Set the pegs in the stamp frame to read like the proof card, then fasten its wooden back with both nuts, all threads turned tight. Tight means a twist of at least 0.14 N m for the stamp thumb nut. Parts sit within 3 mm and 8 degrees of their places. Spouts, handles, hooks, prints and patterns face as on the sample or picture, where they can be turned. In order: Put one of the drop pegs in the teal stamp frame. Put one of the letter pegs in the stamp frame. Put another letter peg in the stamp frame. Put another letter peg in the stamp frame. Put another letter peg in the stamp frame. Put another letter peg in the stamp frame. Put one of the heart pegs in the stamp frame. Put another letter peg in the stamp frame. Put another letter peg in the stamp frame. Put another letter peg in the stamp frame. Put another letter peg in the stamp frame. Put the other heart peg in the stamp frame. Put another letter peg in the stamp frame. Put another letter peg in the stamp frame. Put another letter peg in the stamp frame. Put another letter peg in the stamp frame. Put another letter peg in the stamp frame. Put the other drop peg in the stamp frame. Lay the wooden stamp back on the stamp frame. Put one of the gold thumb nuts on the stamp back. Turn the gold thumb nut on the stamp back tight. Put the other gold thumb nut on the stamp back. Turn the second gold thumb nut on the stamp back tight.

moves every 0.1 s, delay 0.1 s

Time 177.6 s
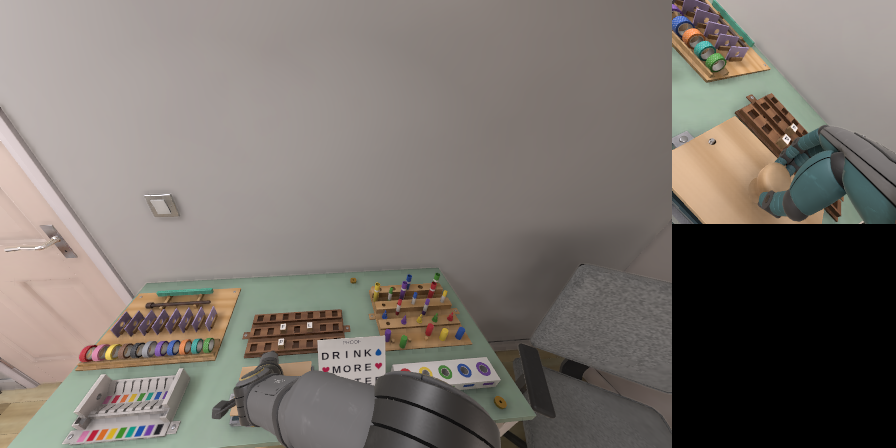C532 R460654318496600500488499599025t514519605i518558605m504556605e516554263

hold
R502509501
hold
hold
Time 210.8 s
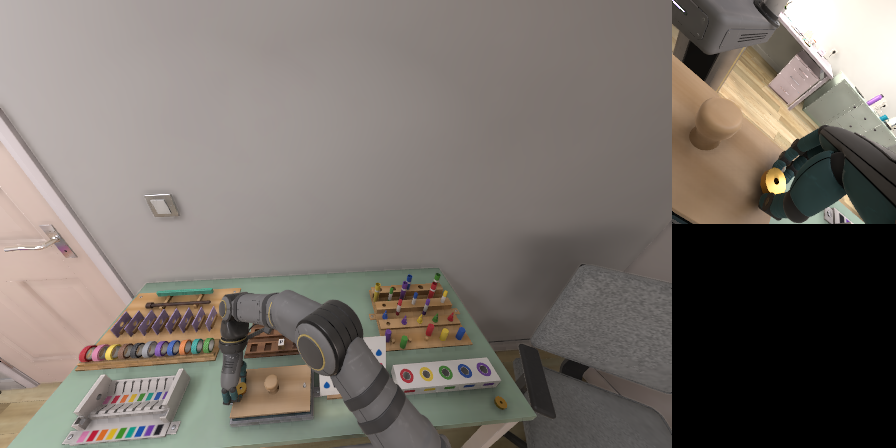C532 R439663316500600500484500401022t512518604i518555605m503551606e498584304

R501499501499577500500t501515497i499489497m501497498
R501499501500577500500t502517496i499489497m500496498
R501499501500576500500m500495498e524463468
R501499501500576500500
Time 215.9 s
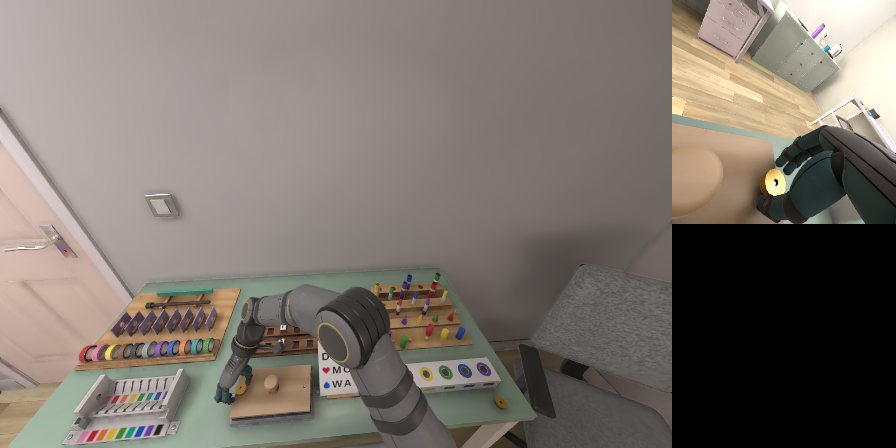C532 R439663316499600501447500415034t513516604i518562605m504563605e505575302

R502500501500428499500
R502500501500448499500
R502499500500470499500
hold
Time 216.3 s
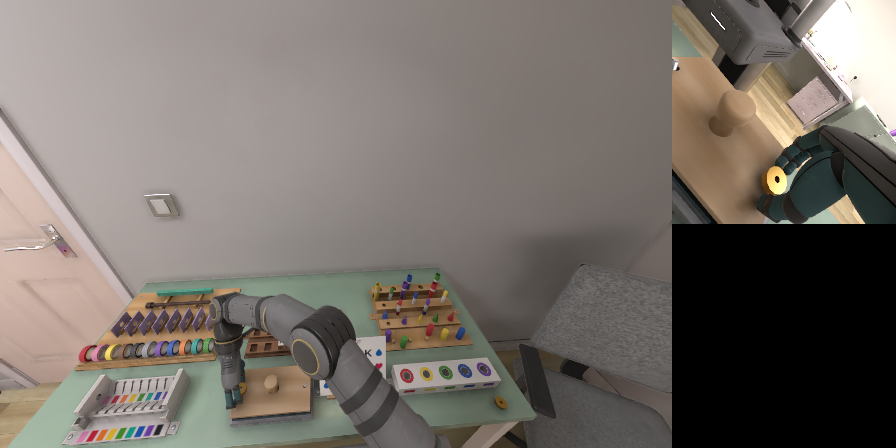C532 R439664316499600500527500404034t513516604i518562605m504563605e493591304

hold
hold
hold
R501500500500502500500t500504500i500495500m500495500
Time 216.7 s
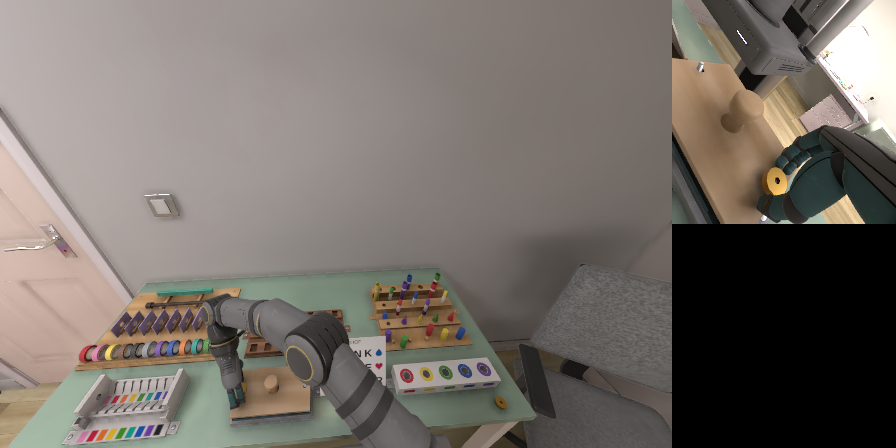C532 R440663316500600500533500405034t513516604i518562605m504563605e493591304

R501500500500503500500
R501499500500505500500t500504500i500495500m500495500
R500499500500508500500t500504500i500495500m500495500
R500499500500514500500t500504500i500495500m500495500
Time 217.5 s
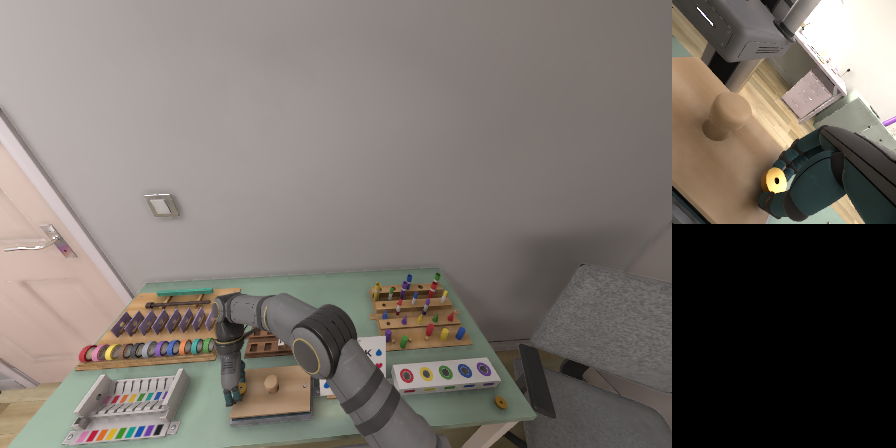C532 R439664316500600501493501400023t513518605i518556605m504552606e499584304

R501499501499575500500t501513498i500492499m500499499
R501499501499576500500t502518496i499489498m500497498e532456480
R501499501499577500500
R501499501500577500500m500496498
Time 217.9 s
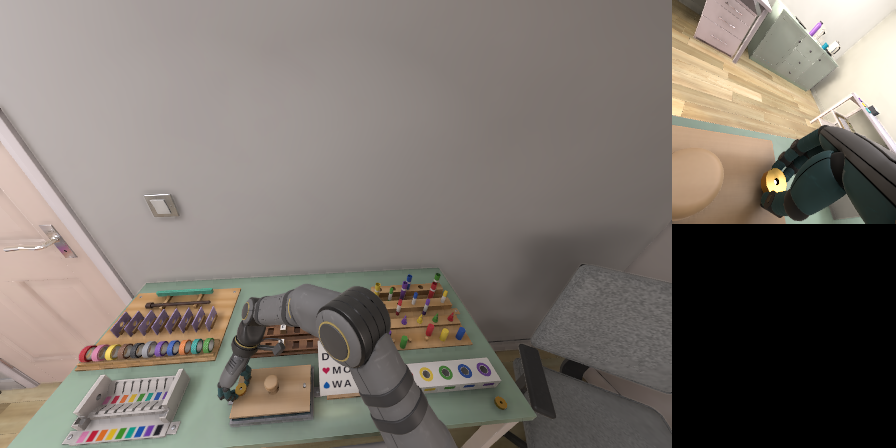C532 R439663316500600500423500437020t511520605i517553605m504552605e509570299

R501500501500577500500
R501500500500577500500i500491497
R502500500500576500500t504517496
R501499500500576500500
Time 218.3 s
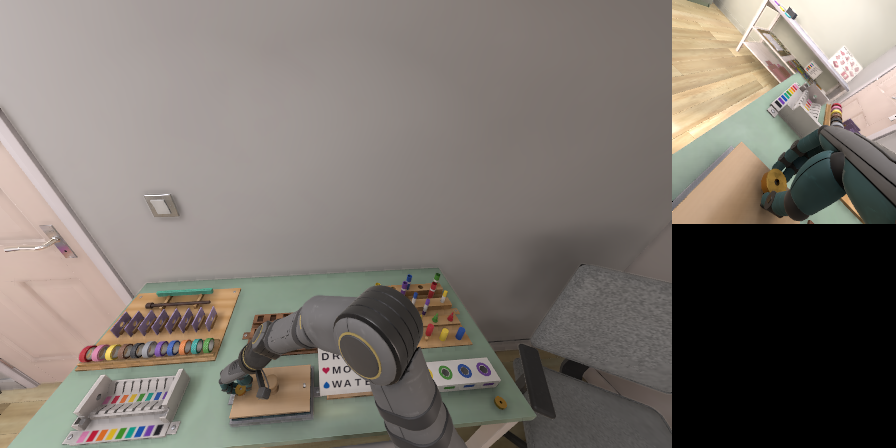C532 R439664317500600500400500505020t511520605i518553605m504552605e514563292

R501499500500576500500
R501499500500576500500
R501500499500576500500
R501500499500576499500
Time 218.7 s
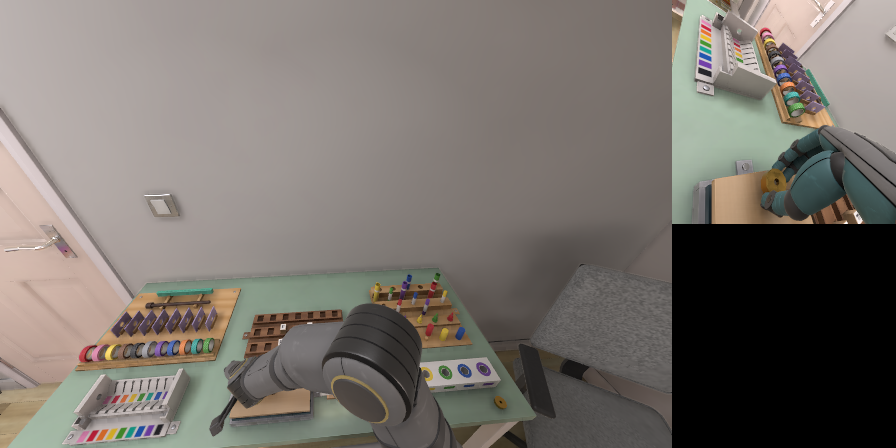C532 R439664317499600499445500583020t511520605i518553605m504552605e509560282

R501500498500576499500
R500500498500577499500
R500500498500577500500t507516496
R500500498500577500500
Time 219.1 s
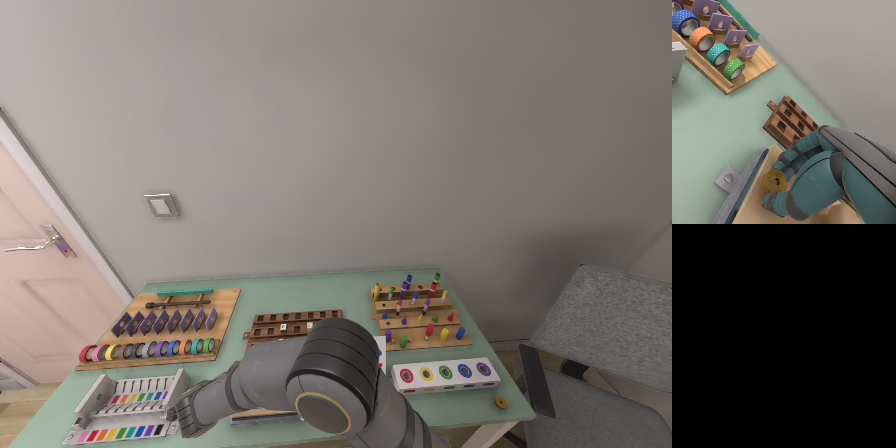C532 R440664317499600500525500597019t508521604i518553605m504553605e498568283

R500500498500576500500
R501500498500576499500t510516496
R501500498499572499500
R501500498499553499500t514515496i498491497m500493498
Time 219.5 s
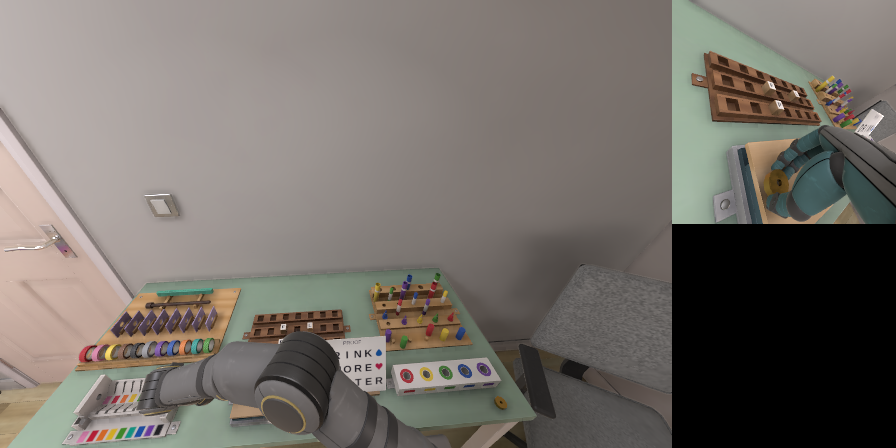C532 R440664317499600501583500556019t505522604i519553605m504554605e489578286

R500499498499531500500
hold
hold
Ri498490496
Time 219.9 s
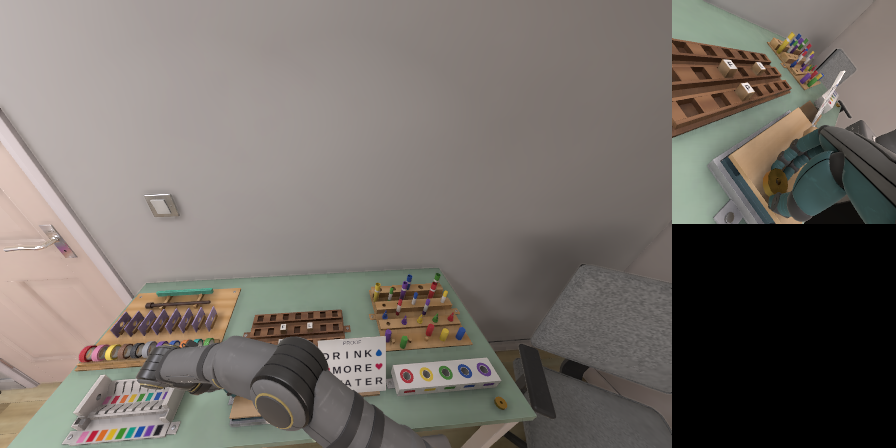C532 R440664317500600500597500523017t504523603i519553605m504554605e485587289

hold
Rt508507499i499495498m500497499
Rt500499500i500500501m500499500
Ri500501500m500501500
Rt501498500i499502500m500501500
R501500499t502497500i499502499m500502499
R501500499t502497500i499503500m500502499
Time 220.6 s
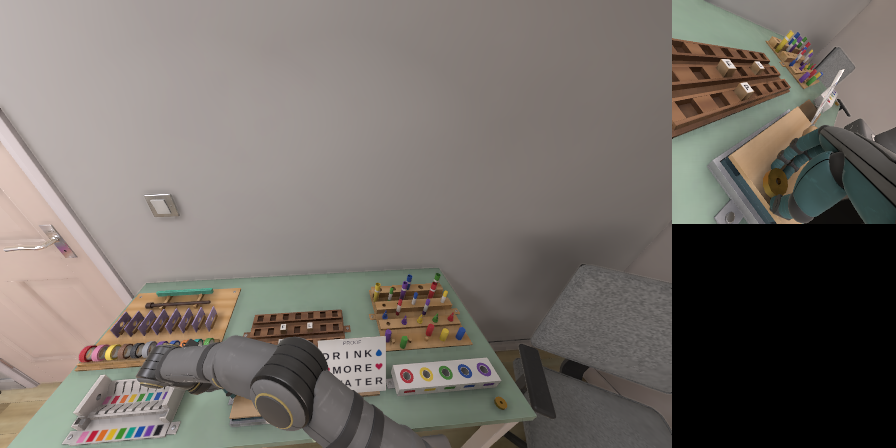C532 R440664317500600500598500522020t503522603i520554605m504556606e485587289

Rt504495501i499506500m500505500
Rt506497501i499506500m500504500
Rt506498501i498505500
Rt505500501i499501500
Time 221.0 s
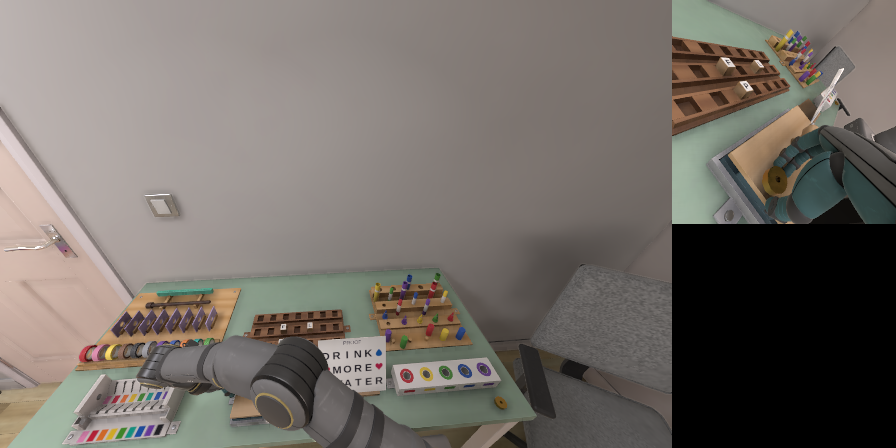C532 R440664316500600500598500522029t507518604i519560605m504560605e485587289

hold
hold
Rt501500500i500499500
hold
R501500501
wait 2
R501495501t501495500i500505500m499505500
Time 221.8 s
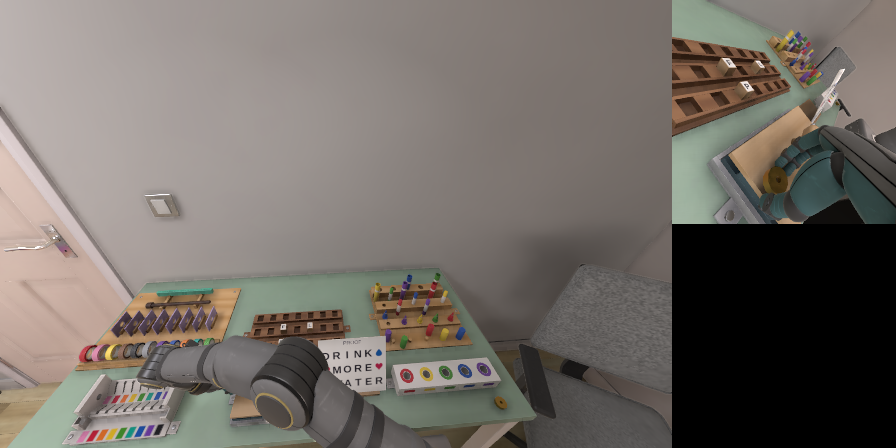C532 R440664317500600500597500522030t512518605i518561605m504561605e485587290

R501489501
R501477501
R501468501t500498500m500501500
R502460500
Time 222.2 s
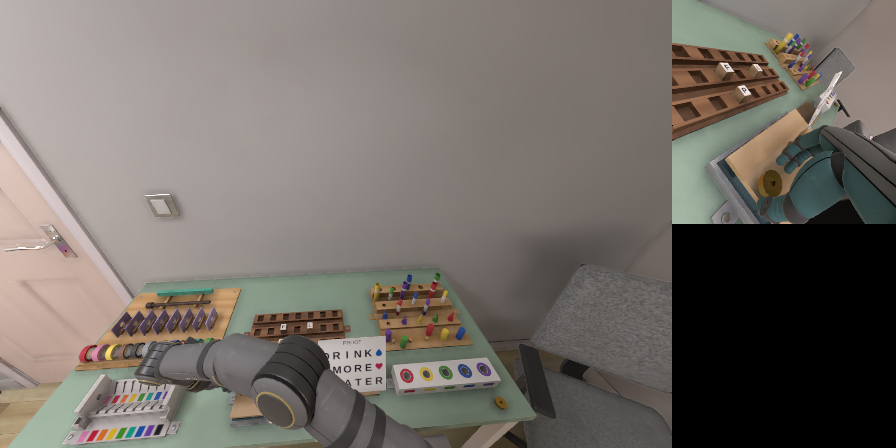C532 R440660317500600500597500522039t513513605i518565605m503566605e486586289

R504457501e508483493
R511455502500501500500
R521454504
R536456506500502500500
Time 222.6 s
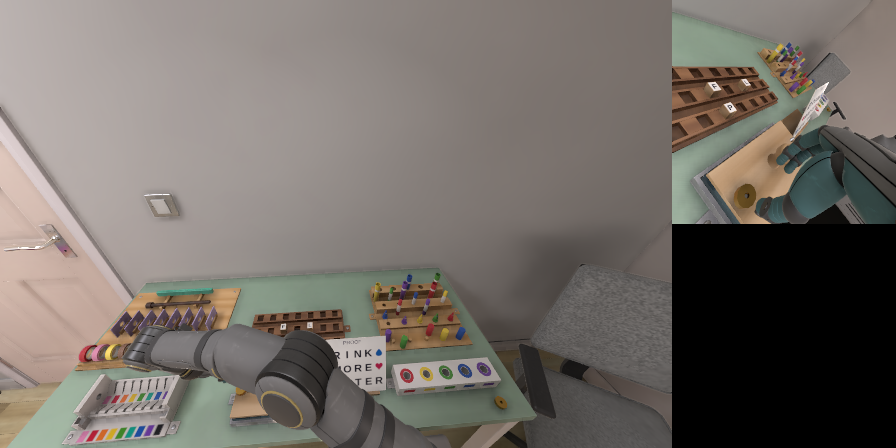C532 R441647317499600500598501522040t513513605i518565605m503566605e489580288

R550459508500503500500
R560469510500504499500
R566478510500504499500
R568489510500504499500
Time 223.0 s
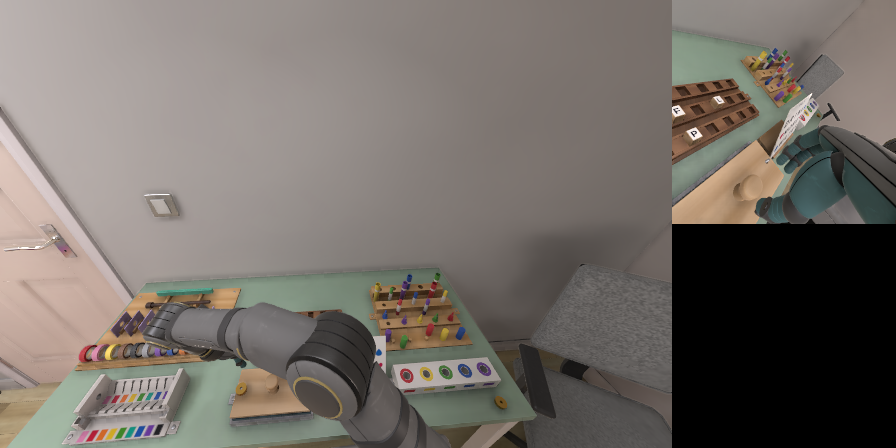C532 R456634320499600500598501519040t513513605i518565605m503566605e500568286

R569495509500505500500
R569498508500505500500
R569499508500505499500
R569500507500505499500
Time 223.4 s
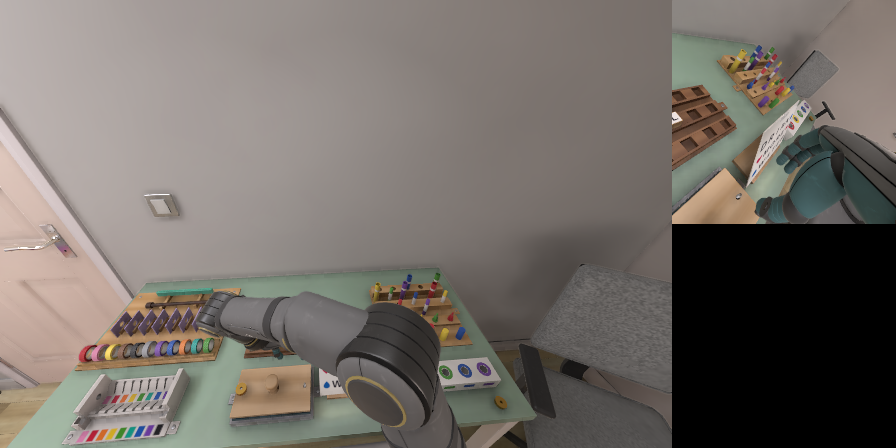C532 R477633322499600500599501514040t513513605i518565605m503566605e514558282

R569500506499505499500
R569500505499505500500
R569500505500505500500
R569500504500505500500
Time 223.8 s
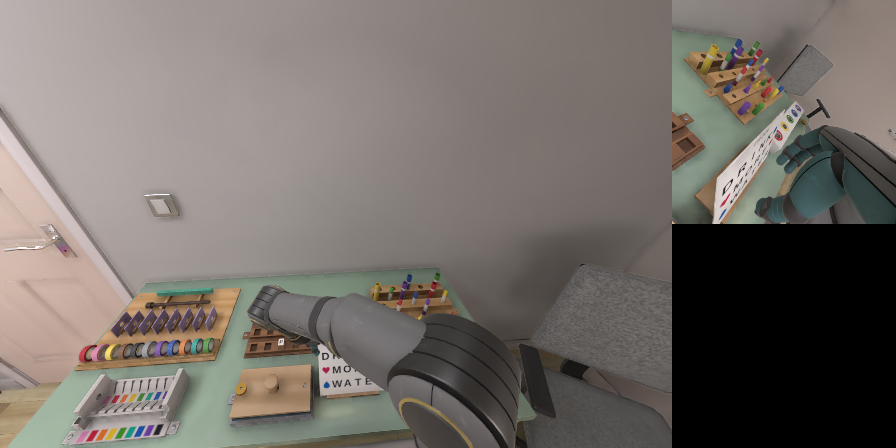C532 R499633324499600500600501509040t513513605i518565605m503566605e526553275

R569500503500505499500
R569499502500505499500
R569499501500505499500
R569500500500505500500
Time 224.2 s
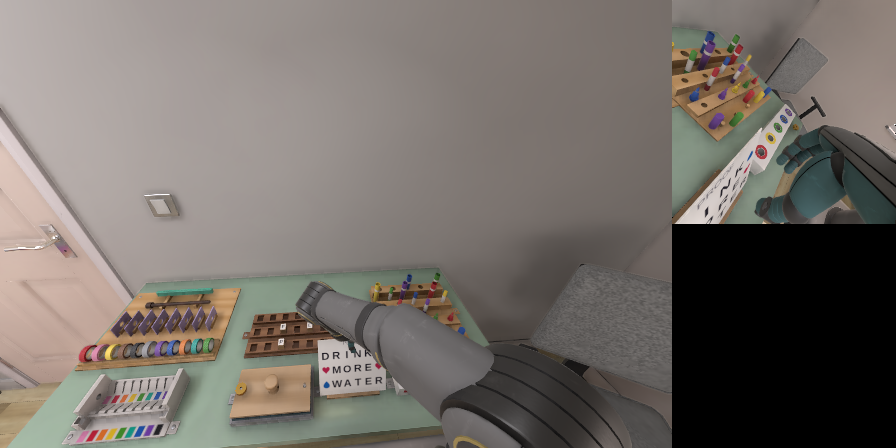C532 R520633325500600500600500503040t513513605i518565605m503566605e534551266

R568500499500505500500
R568500498500505500500
R568500497500505499500
R568500496500505499500
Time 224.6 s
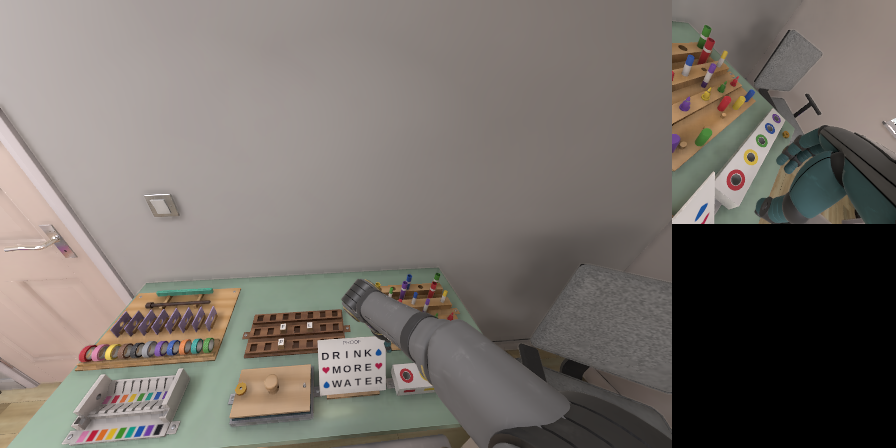C532 R542633325499600500600501498040t513513605i518565605m503566605e540551258

R568500495500505499500e509501487
R568500494500505499500e508501489
R568500493500505499500
R568502491500505499500
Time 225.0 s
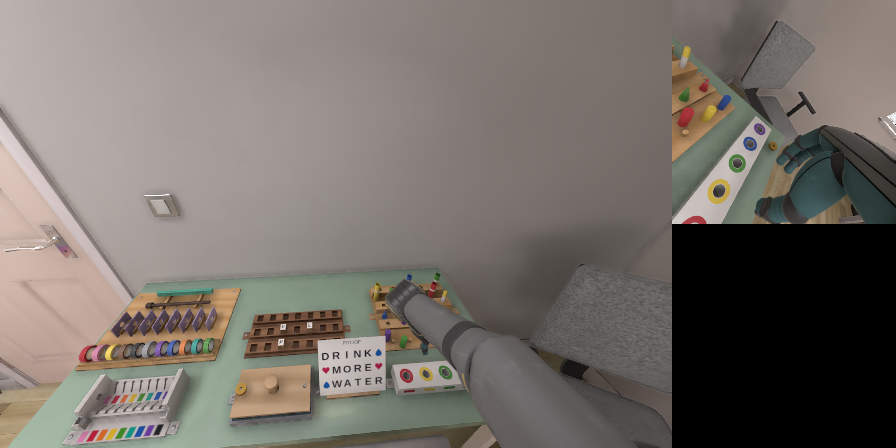C532 R566633323499600500600501492040t513513605i518565605m503566605e543551252

R568504490500505499500
R568511489500505499500
R568518488500505499500
R566527487500505499500
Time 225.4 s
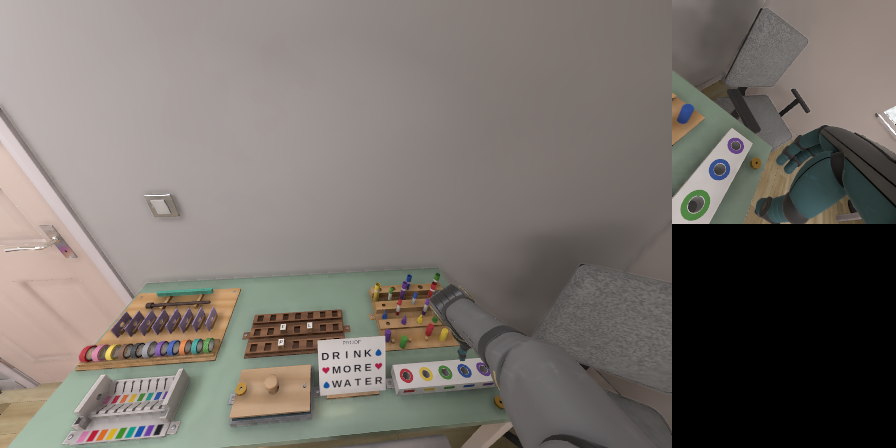C532 R584635320499600500599501487040t513513605i518565605m503566605e543551253

R563533486500504499500
R554537487500503499500
R544539489500502499500
R529539493
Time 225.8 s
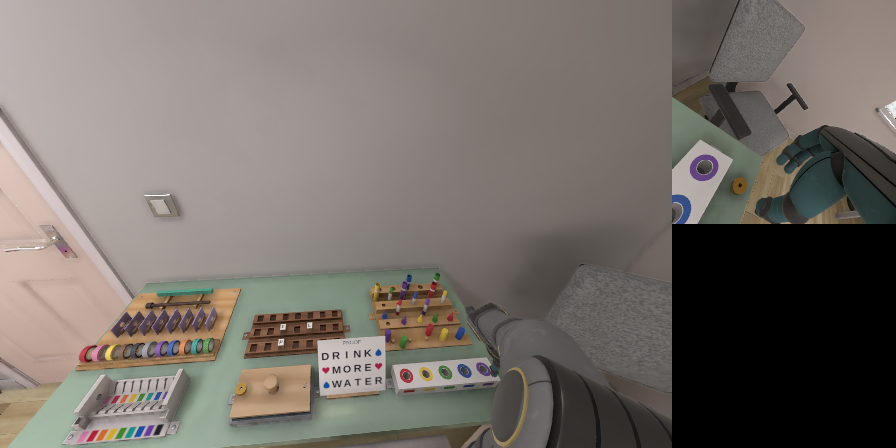C532 R603645316499600500598501483040t513513605i518565605m503566605e542551264

R517540497
R507540499
R502539500
R500537500
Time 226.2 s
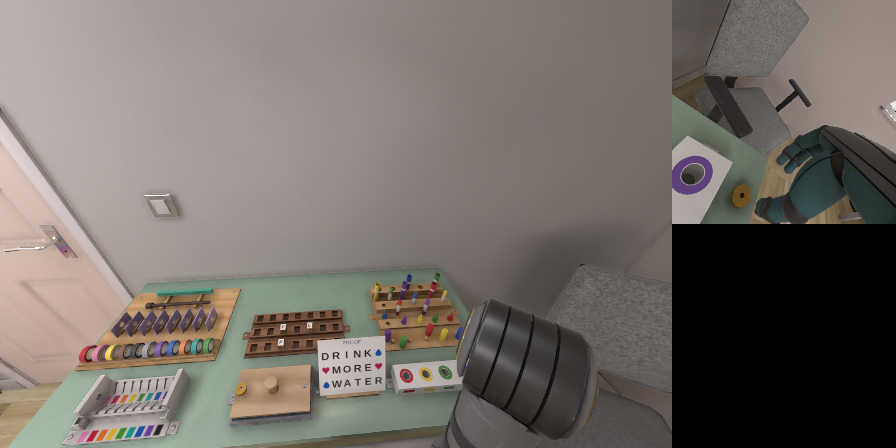C532 R609658314500600500598500482040t513513605i518565605m503566605e543553279

R500533500
R500526500
R500518501
hold
